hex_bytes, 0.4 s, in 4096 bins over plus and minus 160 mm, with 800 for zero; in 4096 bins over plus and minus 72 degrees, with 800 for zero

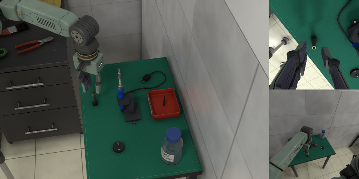R -160 925 847, 0 100 0, 91 0 -41, 31. Camera 1020, -1 74 67, 100 2 0

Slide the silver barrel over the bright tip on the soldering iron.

8057F98838017FC7FEC74
